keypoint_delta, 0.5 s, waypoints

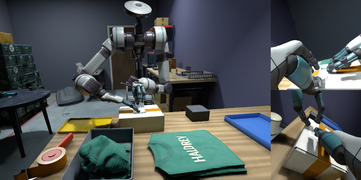R -108 394 868, 19 98 -1, 98 -19 -3, 27, tips 72 128 92, 38 169 129, 3 181 135. L 15 330 949, 5 73 -68, -45 62 64, 21, tips 21 -37 153, 30 -78 155, 6 -78 154. Base. Camera 473, -1 26 97, 100 3 0

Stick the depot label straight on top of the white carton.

R500508538491499502483505502t499500500i499508492m502491508 L493494510516493492491493494t500500500i499500499m500500500 B500500500
